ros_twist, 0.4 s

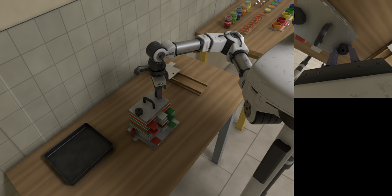R 633 143 161, 0 0 -100, 90 -44 0, 32. Base. Camera 53 582 856, 60 -39 -70, -60 -80 -7

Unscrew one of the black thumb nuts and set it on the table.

twist: {linear: {x: 0.000, y: 0.000, z: 0.000}, angular: {x: 0.00, y: 0.00, z: 0.01}}
gripper: {position: 0.043}
cmd_vel: {linear: {x: 0.000, y: 0.000}, angular: {z: 0.000}}
